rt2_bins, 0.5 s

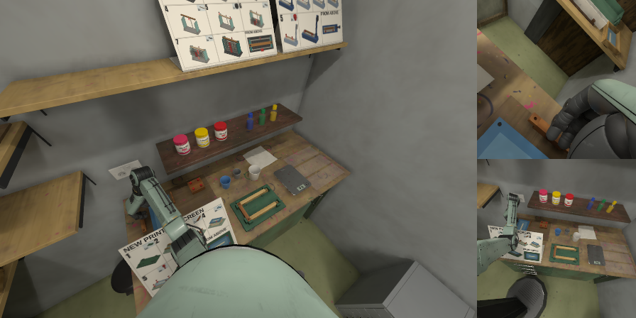R 486 438 146, 21 -13 -97, -49 84 -22, 36, tips 19 29 149, 30 84 150, 8 84 149, -13 48 79. Base. Head -2 47. Camera 110 -2 918, 68 -2 -73, -4 -100 0

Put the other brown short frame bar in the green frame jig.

0 122 185 85 136 148 129 174 128 128 128 128 128 128 128 128 128 128 128 128 128 128 128 128 128
